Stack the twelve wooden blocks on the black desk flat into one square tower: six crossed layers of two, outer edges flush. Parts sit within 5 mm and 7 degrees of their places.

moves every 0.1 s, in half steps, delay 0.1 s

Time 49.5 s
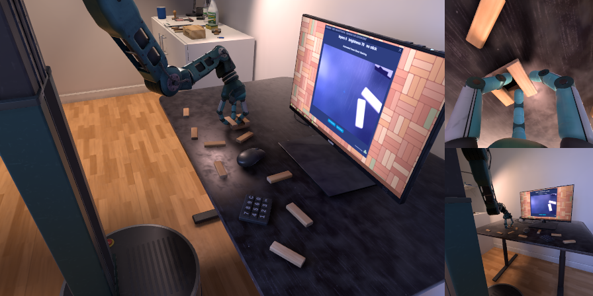C534 R510630498500600500419500558036t500476651i527516652m480512650e455575456

Ri499499500
R500486498
R500462496500498500500m498501500
R491448481500496500500m499501500
R479446453500492500500
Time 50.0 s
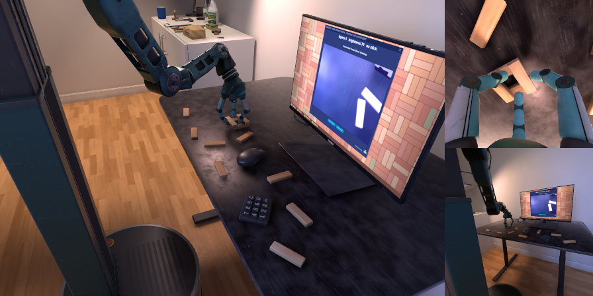C534 R510626498501600500419500558046t500469652i528516652m474515652e455575456

R470456432500488502500
R465468420500488502500
R463478416498488500500
R461486414498488500500
R463492416498488500500
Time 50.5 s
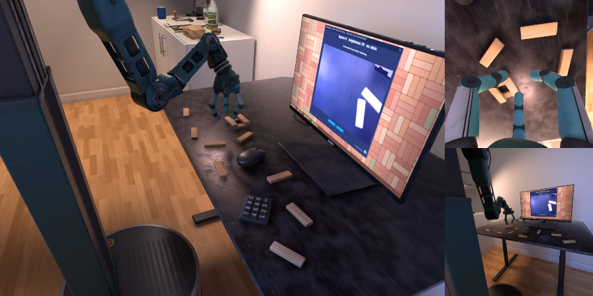C534 R502615480501600500413500550046t500469652i528516652m473516652e446582443

R463496418500488500500
R468502430500490502500
R477512449498492502500
R488516471
R495510488
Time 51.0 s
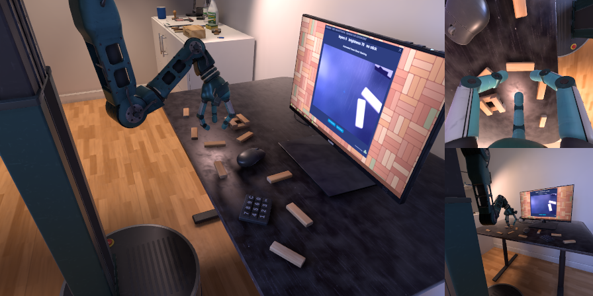C534 R493615460500600500409500541046t500469652i528516652m473516652e433585427

hold
hold
R502528500t500496500i502501500m497502500
R502554500
R502564500i502501500
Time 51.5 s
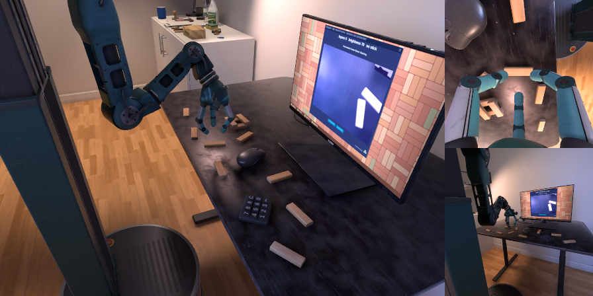C534 R493619459500600500409500540047t500468652i528516652m473516652e431585425

R502560502
R500548500
R500534500
R500516500
R500504500
